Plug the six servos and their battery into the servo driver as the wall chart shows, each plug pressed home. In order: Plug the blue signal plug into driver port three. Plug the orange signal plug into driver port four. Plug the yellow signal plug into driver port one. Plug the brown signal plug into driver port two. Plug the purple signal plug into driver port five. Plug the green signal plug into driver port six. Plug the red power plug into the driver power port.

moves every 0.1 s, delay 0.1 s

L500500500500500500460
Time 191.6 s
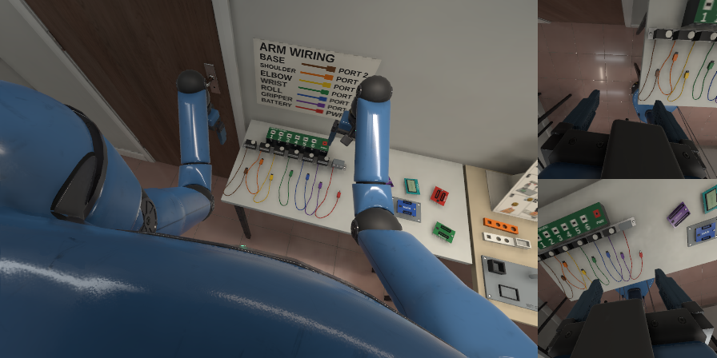C564 R562666365500600500592500461094e558631289 L448678384500600500592500461094e453645308

L501500500501503500460
R501499500501498500500 L502500499502508499460
R504498501502494499500 L506501497506519498500
R507498503503490499500 L512501496511532498500
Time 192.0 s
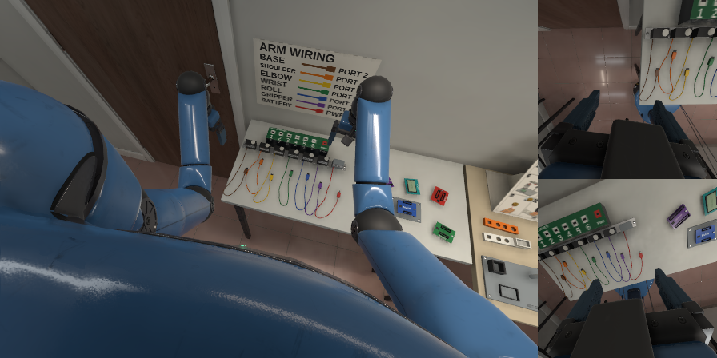C564 R562666365501600501594500465094e558631288 L449678384502600505585501447083e453646306

R511497505506484498500 L522503493515541500460
R516496507509477498500 L533505489518545502460
R521495509511471499500 L545507485519545504469
R524494510513466500500 L556509482520544507500
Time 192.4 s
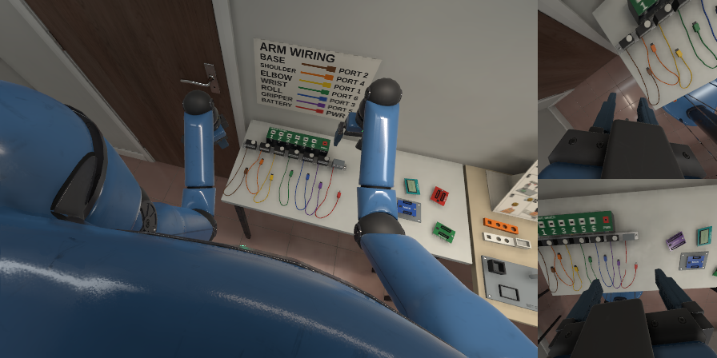C564 R570664369499599516600500505094e561633286 L466681379510595529527526407023e456651289

R525494511514464502500 L566511480521544511500
R525493512514464504500 L573512478522543513500
R525493513513464506500 L577513477523541516500
R525494512512464507500 L578514476523540518500
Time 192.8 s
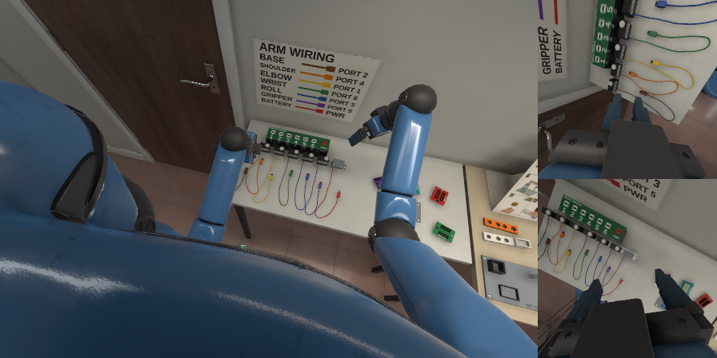C563 R581661375478593530582501557094e570633285 L499687369516584551460553425023e454653270

R523494511510466508500 L574513478524539521500
R521494511509469508500 L568512480525537524500
R517495509507476507500 L558511482525534526500
R512497506504483505500 L548508486525532528500
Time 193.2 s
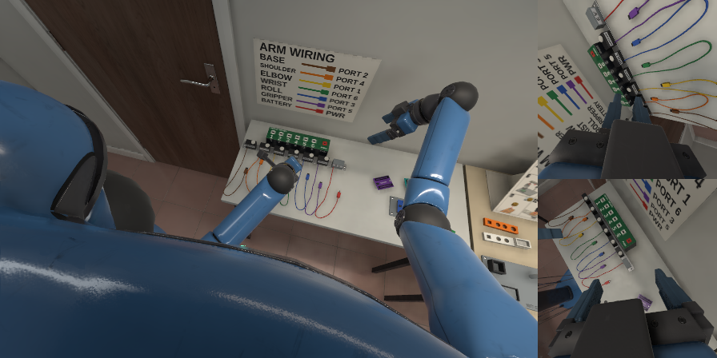C564 R589659378457586527554500584094e582623291 L524691361519570568417548474023e452652269

R507497503502488503500 L536506489525530530500
R503498501501494502500 L524504492524527530500
R501499500 L514502495519520524500
L507500498512511515500
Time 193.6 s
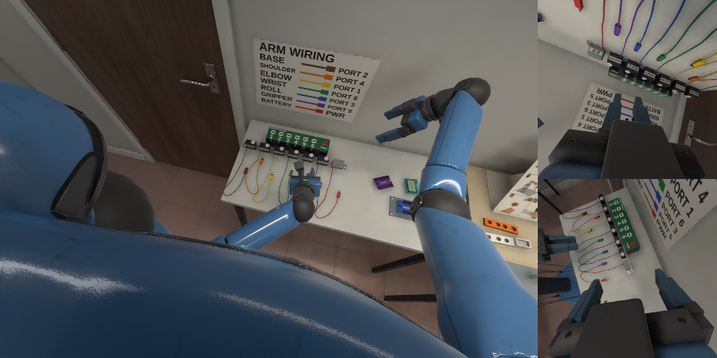C564 R591659379451584524544500590094e586618294 L536693358522552583403505523023e453653271

L503500499506505507500
L501500500502502503500
hold
hold
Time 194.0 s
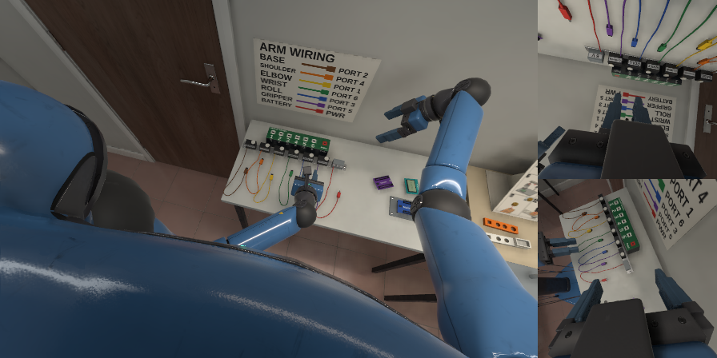C564 R591659379451584524544500590094e585618294 L537693358522550584403500526023e454653271

hold
R500502500 L499502500
R500508500e500508500 L499508500e499508500
R500515500e500517500 L500516500e500517500
R500522499e500522500 L500522500e500521500
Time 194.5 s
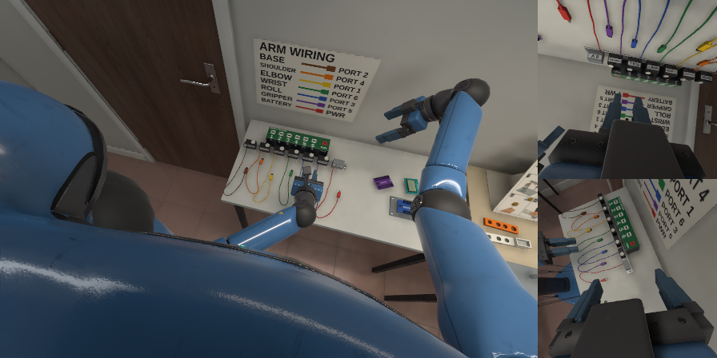C564 R591659380451584524544500590094e586620294 L537694358522550584403500526023e454654271

R500525500e500521499 L500525500e500520500
R500524500e500520500 L500524500e500520500
R500520500e500520500 L500520500e500520500
R500519499e500520500 L500519499e500520500
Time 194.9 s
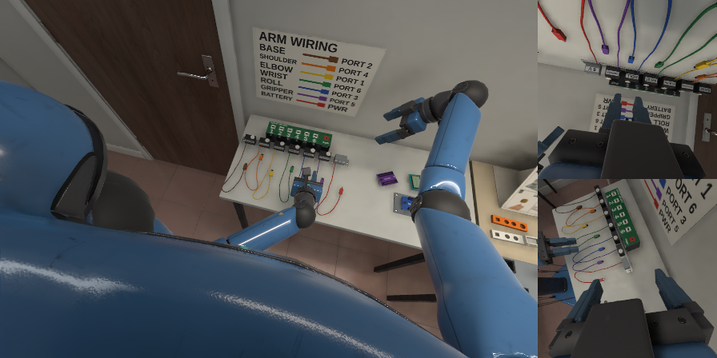C564 R591660379451584524544500590094e585618294 L536695358522550584403500526023e454653271

R500519499e500520500 L500518499e500520500
R500519500e500520500 L500518500e500520500
R500518500e500520500 L500518500e500520500
R500514500e500519500 L500515500e499520500
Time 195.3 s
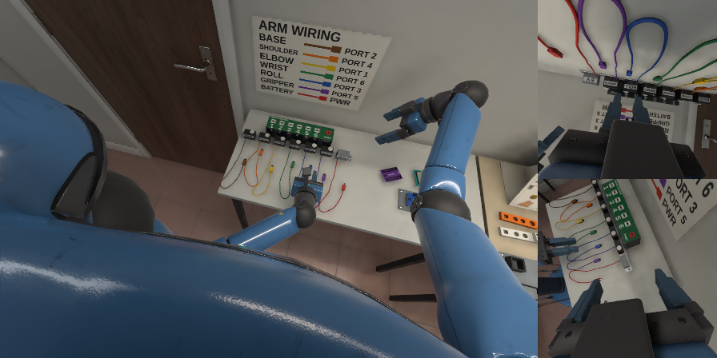C564 R591660379451584524544500590094e586620294 L537695358522550584403500526023e454654271

R500508500e500513501 L500508500e499514499
hold
hold
R499499499
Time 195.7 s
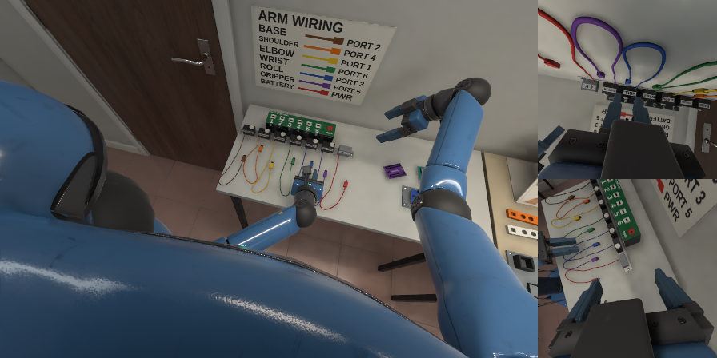C564 R591658379451584524544500590094e586618294 L537693358522550584403500526023e454652271

hold
hold
L501501502
L502503505
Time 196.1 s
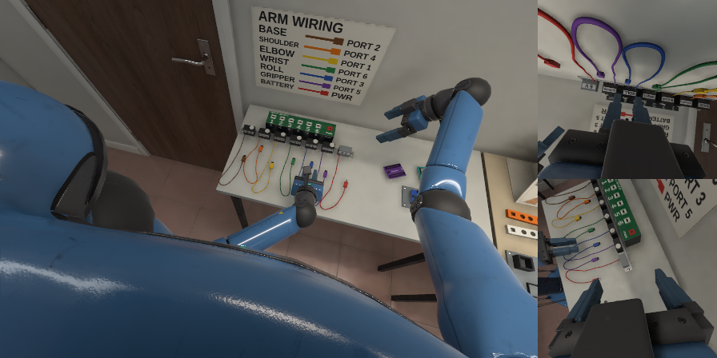C564 R591658379451584524544500590094e585618294 L537693358522550584403500526023e454653271

R500500500 L504507514500501500500
L507512523
L508515525500501500500
L507515522500502500500
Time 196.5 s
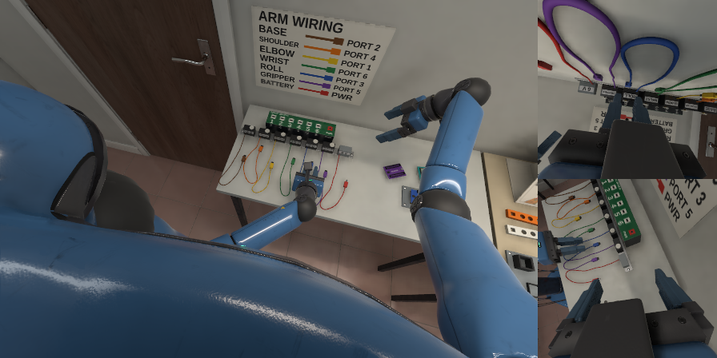C564 R591658379451584524544500590094e586618294 L539698367523550583404500527023e460652275

L504511514
L501506505
L500502500
hold
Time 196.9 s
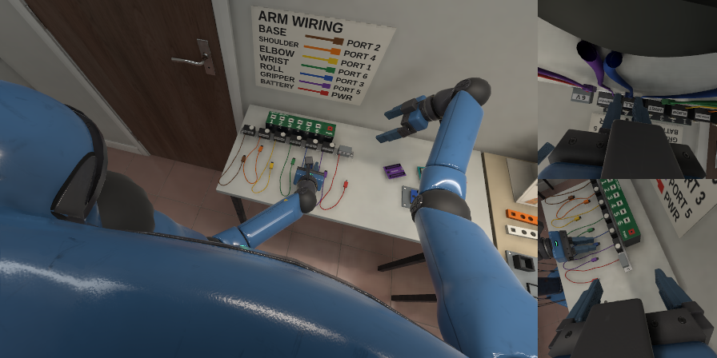C564 R591658379451584524544500590094e585618294 L540702370524550583404500528023e463652277

hold
hold
L500500500500500500477
hold
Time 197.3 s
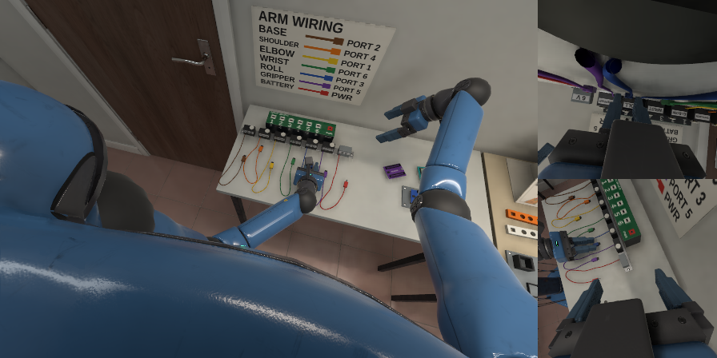C564 R591658379451584524544500590094e585618294 L540702370524550583404500528023e463652277

hold
hold
hold
hold
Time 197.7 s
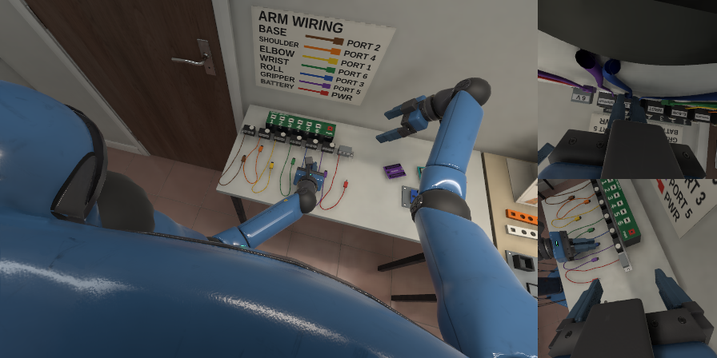C564 R591658379451584524544500590094e586618294 L540702370524550583404500528012e463652277

L500500500
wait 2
L500495500499498497500
L499489500496495493500
L496477501491488482500
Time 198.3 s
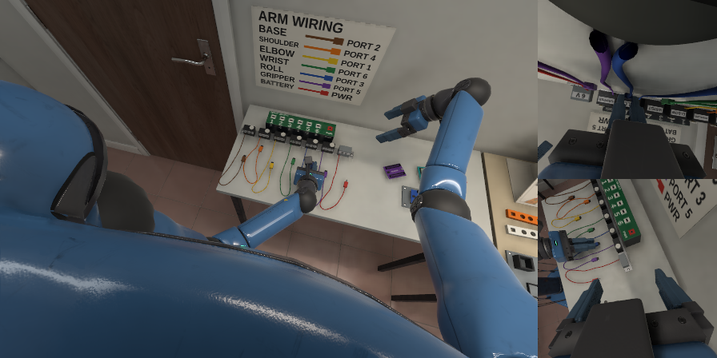C564 R591658379451584524544500590094e585618294 L540698370524552582403509522012e462652277

L492467504485479471500
L485462511481473465500
L478461519480469462500
L471466530481467462500
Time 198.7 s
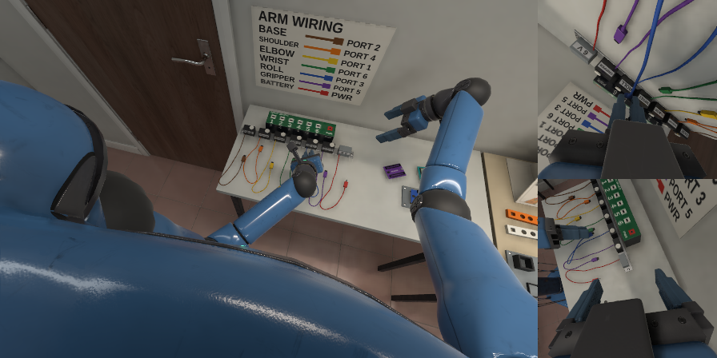C564 R591658379451584524544500590094e585618294 L532682377522562575424559473012e461652277

L468472540481465463500
L471484545481464464500
L476494546481463466500
L485499544481461467500
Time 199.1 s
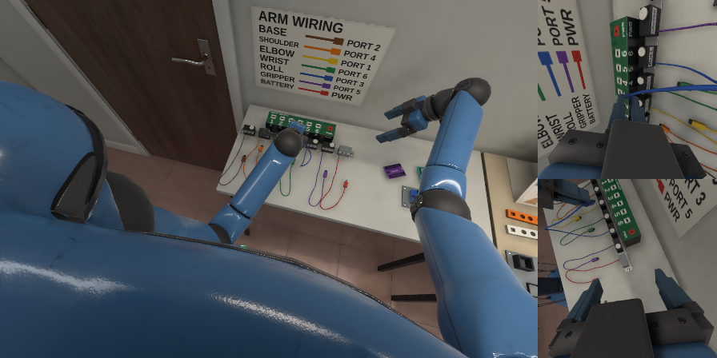C564 R591658379451584524544500590094e586618294 L520676396518572567492569428012e467650289

L494499540482460468500
L500500533483459469500
L504502525483458470500
L504507514483456471500
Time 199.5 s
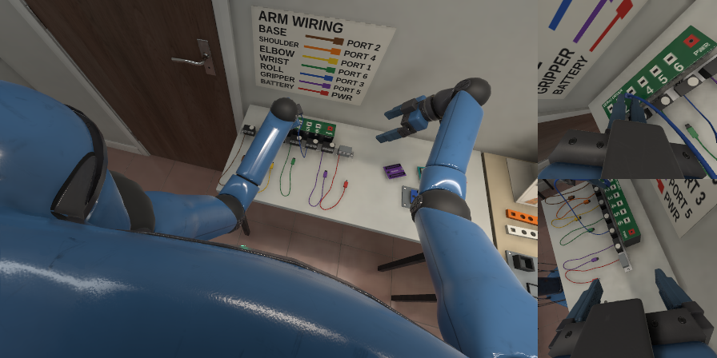C564 R591659379451584524544500590094e585618294 L520677409516580558557541429012e474644306

L502511506484456473500
L500512502487463479500
L499512500490471484500
L500509499495483491500
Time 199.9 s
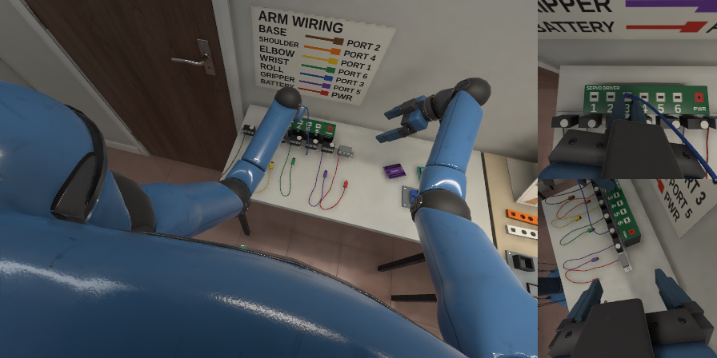C564 R591659379451584524544500590094e585618294 L521683411513587548596501472012e476641312

L500505499498494497500
hold
hold
L500500500
L500501500
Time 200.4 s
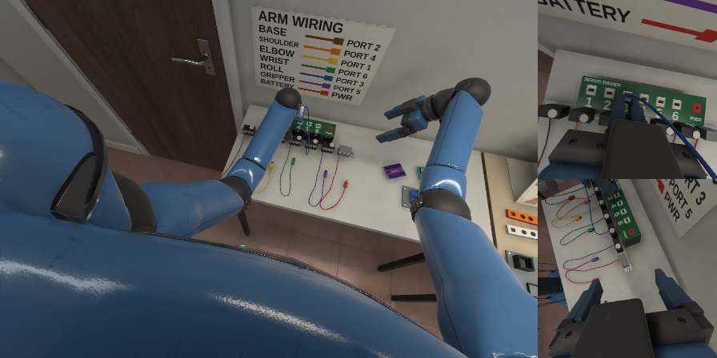C564 R591658379451584524544500590094e585618294 L521683411512587548597500475012e476640312

L501503499
L501504499
L500505499
L500505500
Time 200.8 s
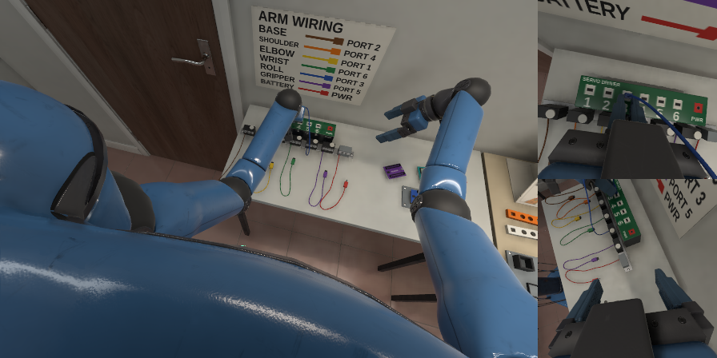C564 R591658379451584524544500590094e585618294 L521685410512587548597500474012e476641312

L500505500
L500507500
L500509500
L500511500499500500500
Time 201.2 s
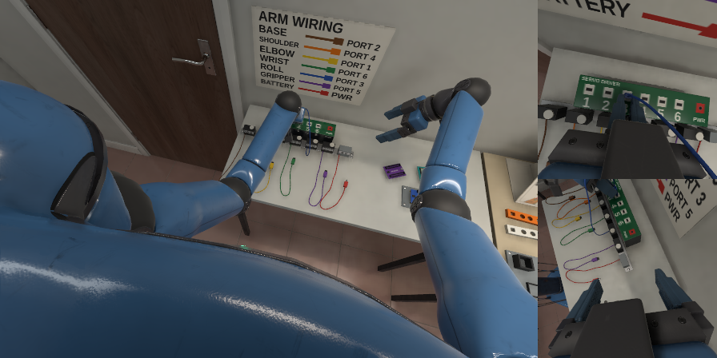C563 R591658380451584524544500590094e586618295 L521686411513586549597500474012e477641312

L500511500
R501502502500499500500 L500512500
L500508500
R500500501500500500500
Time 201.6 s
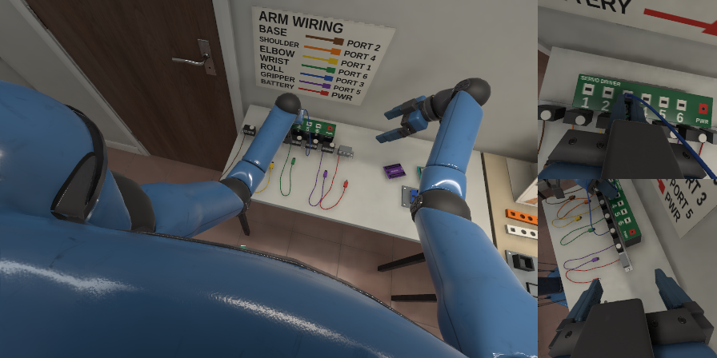C563 R591658379451584524543500590094e586618294 L521687411513586549597500475012e476641312

R500500501
hold
L500506500
L500503500
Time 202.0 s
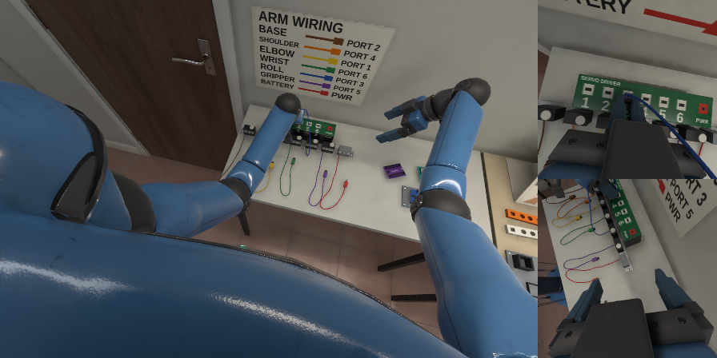C563 R591658380451584524543500590094e586618294 L521687411513586549597500475012e476641312

L500501500499500500515
L500500500499500500511
hold
hold
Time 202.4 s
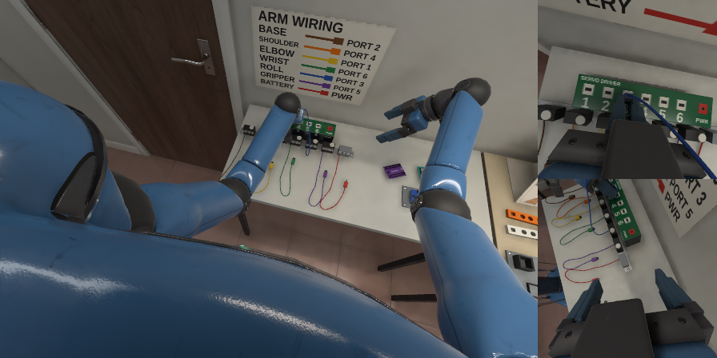C564 R591659379451584524543500590094e586618294 L521687411513587548597500475023e476641311

hold
hold
hold
hold
L499495496
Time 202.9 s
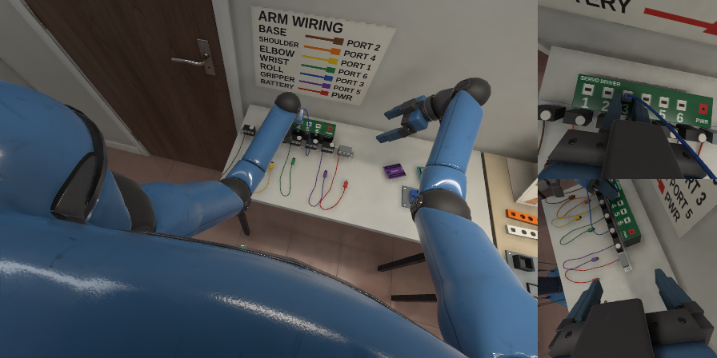C564 R591659379451584524543500590094e585618294 L521687411513587548597500475023e476641312

L498489490
L495478478
L491469466500498499500
L488472457500491494500
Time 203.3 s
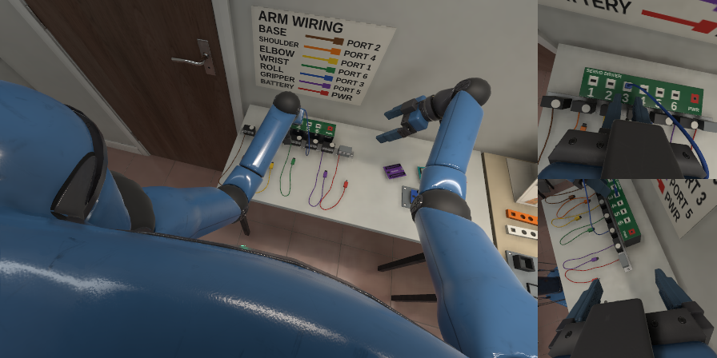C564 R591659379451584523543500590094e585618294 L519678401513586549597499476023e473645304

L487480453500481488500
L488490454500470480500
L488497458500461472500
L488500462500458468500
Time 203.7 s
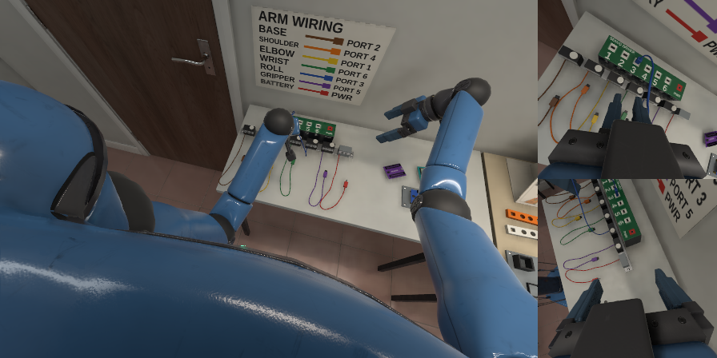C564 R591659379451584524543500590094e586618294 L513673382516582555594470517023e464651286

L486501467499458466500
L484501477498460465500
L482503488498461464500
L478509499498462462500
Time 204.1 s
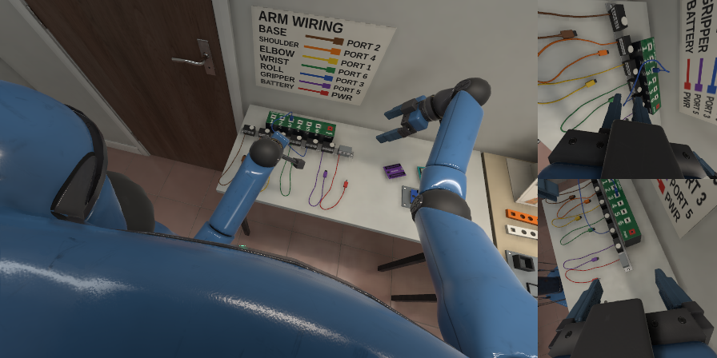C564 R591658379451584524543500590094e586618294 L507673371520573565540434563023e453652269

L475514505497464461500
L474521507496465460500
L474526507496466459500
L475528506495468458500
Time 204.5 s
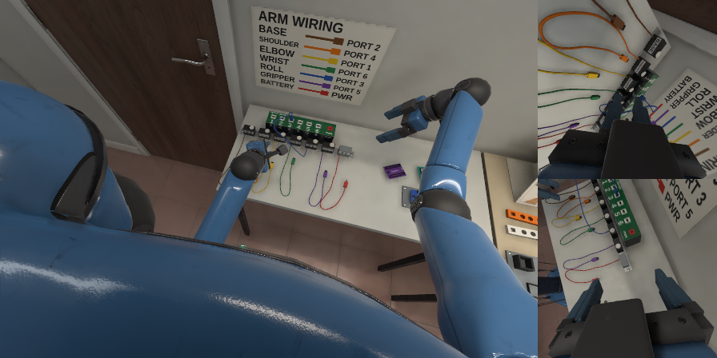C564 R591659379451584524543500590094e586618294 L495682374525563573461437567023e449651258

L478527505495470457500
L483522504494472457500
L489517502494475460500
L494510501496483472500
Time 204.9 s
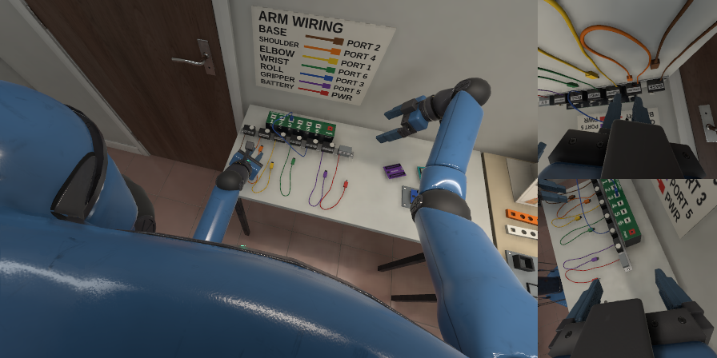C564 R591659379451584524543500590094e586618294 L488692376529552580410487542023e450650252

L497504500498491486500
L499501500499496494500
hold
hold
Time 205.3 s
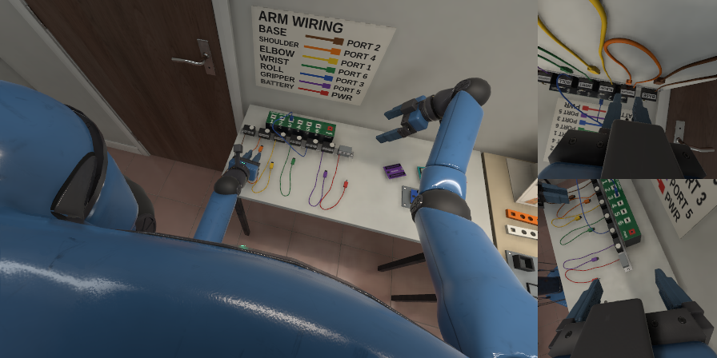C564 R591659379451584524543500590094e585618294 L487693376530550581406501534023e450650252

L501501503
L503504508
L506509518500501500500
L509513526
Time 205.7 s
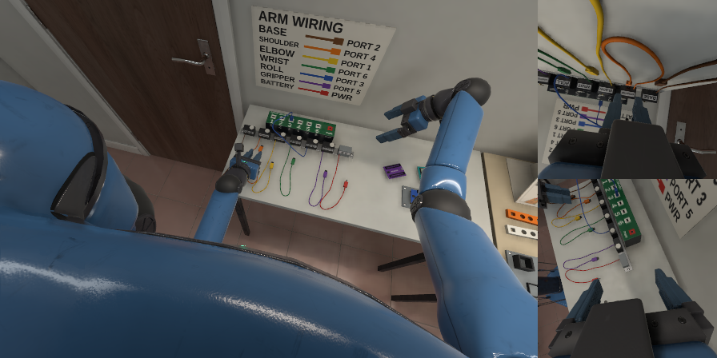C564 R591658379451584524543500590094e586618294 L489696382530550581406500535023e451651256

L509514525
L507514520500501501500
L504510511
L501504503
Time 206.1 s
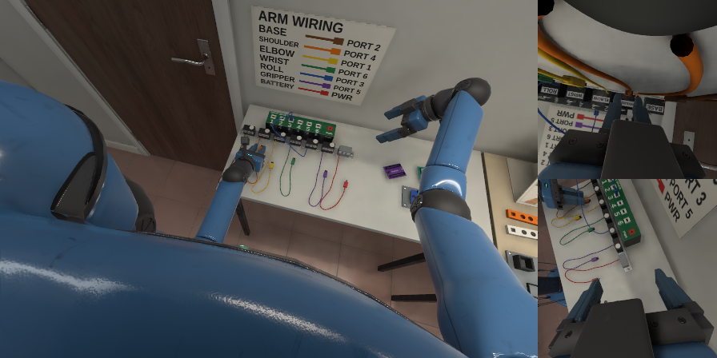C564 R591659379451584524543500590094e585618294 L492701389531550581407500536023e454652266

L500501500
hold
hold
hold
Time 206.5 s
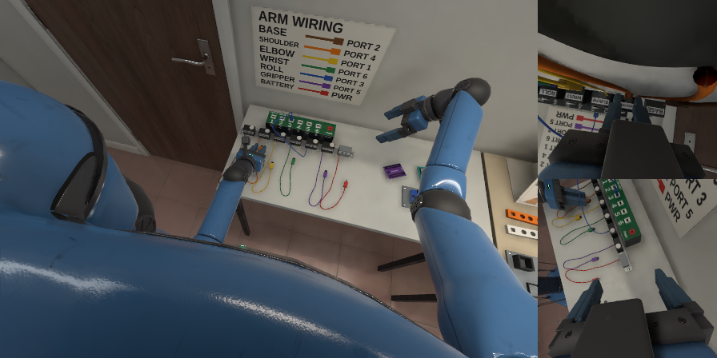C564 R591659379451584524543500590094e586618294 L492702389531550581407500536023e454652266

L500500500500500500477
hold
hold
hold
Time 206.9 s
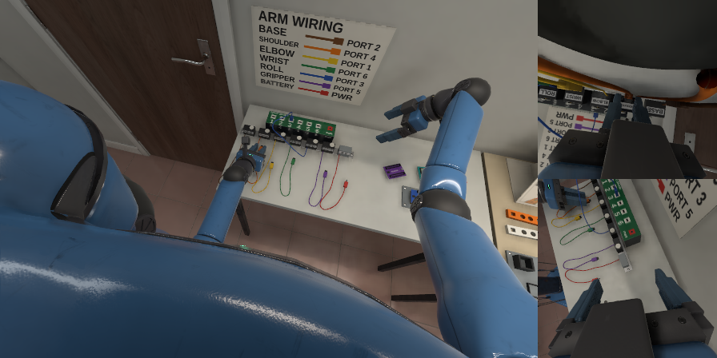C564 R591659379451584524543500590094e586618294 L492702389531550581407500536012e454652266

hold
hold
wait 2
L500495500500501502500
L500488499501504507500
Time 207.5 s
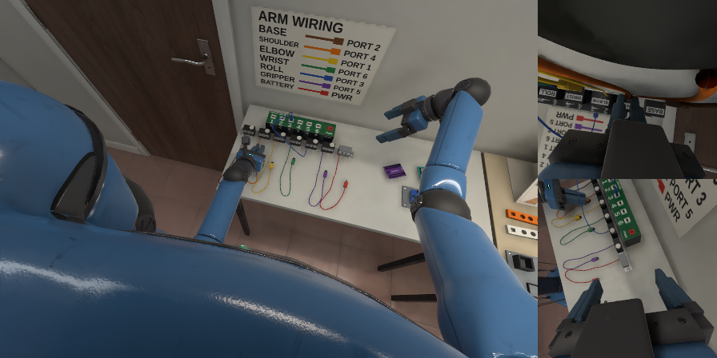C564 R591659379451584524543500590094e585618294 L492701389531550581407498536012e454652266

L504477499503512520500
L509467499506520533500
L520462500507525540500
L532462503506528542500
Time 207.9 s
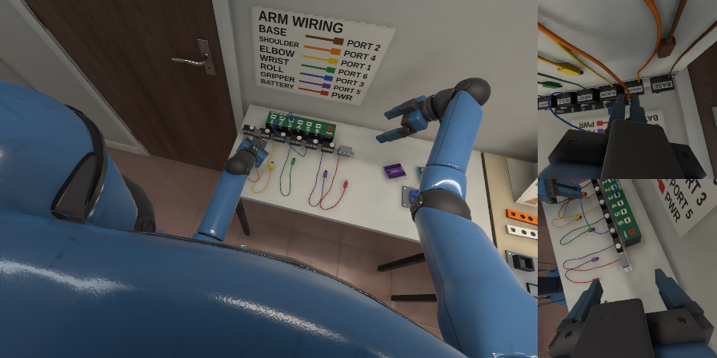C564 R591658379451584524543500590094e586618294 L496688389528557577430457557013e454652268

L543466508505530542500
L550472513505532542500
L551483518505534541500
L546494521504536539500
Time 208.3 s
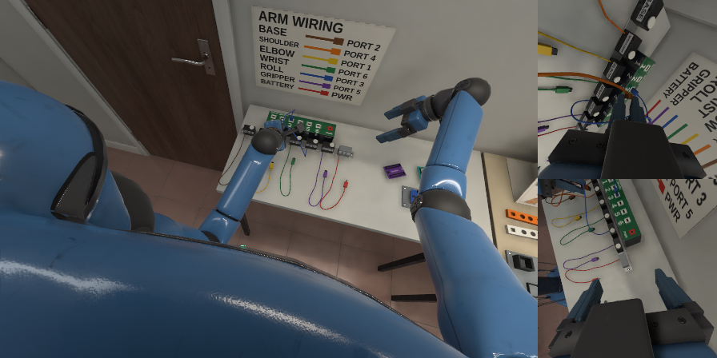C564 R591659379451584524543500590094e585618294 L517676394522568570502428570012e463651286

L536499524503537538500
L525499525502538537500
L514500523501539536500
L507502519501540535500
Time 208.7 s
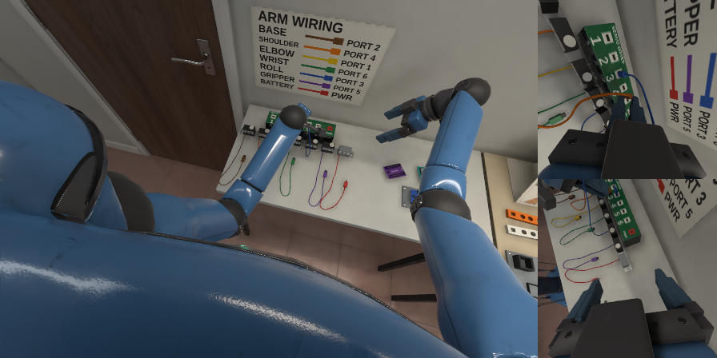C564 R591659379451584524544500590094e585618294 L529676405518578560574449544012e475645303

L503507512501541533500
L501511506500541530500
L500513501500536525500
L500512500500528519500
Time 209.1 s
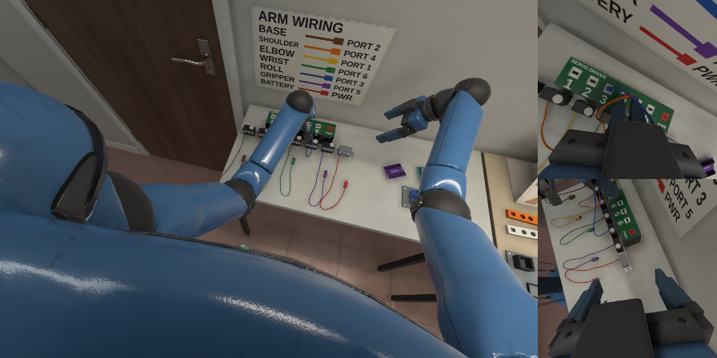C564 R591659379451584524543500590094e585618294 L530681408514585551599490489012e479640311

L500508499500516511500
L500504499500506504500
hold
hold
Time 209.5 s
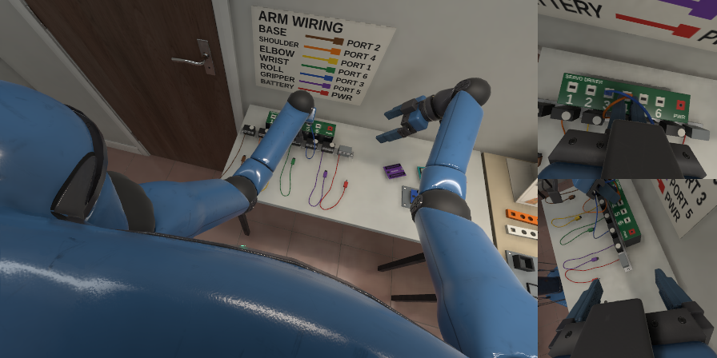C564 R591659379451584524543500590094e585618294 L530683408513586549597500474012e480639312

L500500500
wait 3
L499501500
L499503500
L499505500
L500505500
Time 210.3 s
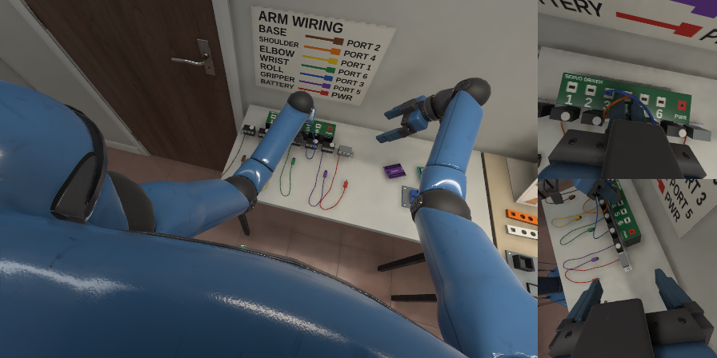C564 R591659379451584524543500590094e586618294 L530684408513586549597500474012e480639312

L500505500
L500506500
L500507500
L500508500
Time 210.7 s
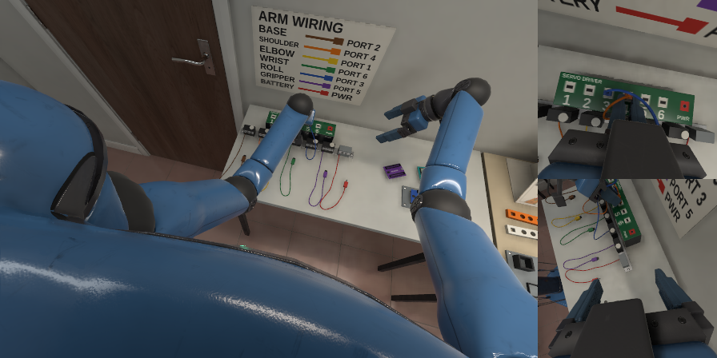C563 R591658380451584524543500590094e586618294 L530686409513586549597500475012e480639312

L500509500
L499509500
L500508500
hold
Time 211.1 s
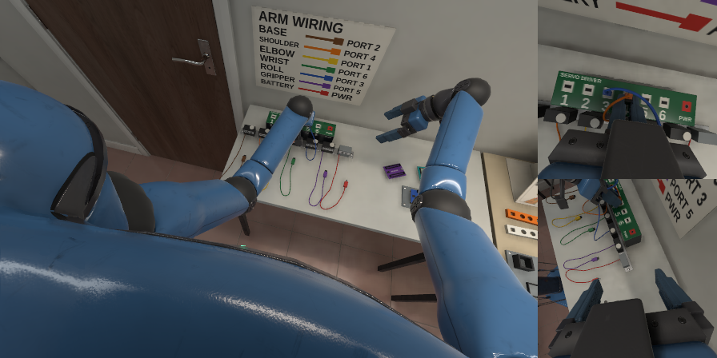C563 R591658379451584524543500590094e586618294 L530687409513586550597500475012e480640312

hold
L500503500
L499501500498500500515
L500500500498500500511
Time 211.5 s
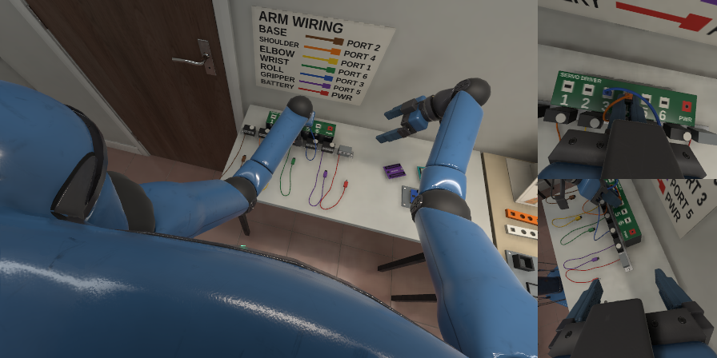C563 R591658379451584524543500590094e586618294 L530687409513586549597500475012e480640312

hold
hold
hold
hold
